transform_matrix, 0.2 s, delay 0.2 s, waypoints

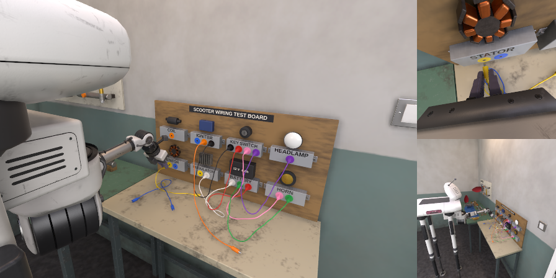R 865 302 101, 58 0 -81, 0 -100 0, 11. Base. Camera 84 -361 563, 84 44 -30, 47 -88 3
matrix: 0.813 -0.001 0.582 0.865 0.001 -1.000 -0.002 0.302 0.582 0.002 -0.813 0.101; gripper: 0.011
base: 0.000 0.000 0.000

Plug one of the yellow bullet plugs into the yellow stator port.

matrix: 0.824 -0.026 0.567 0.882 -0.022 -1.000 -0.015 0.302 0.567 0.000 -0.824 0.102; gripper: 0.000
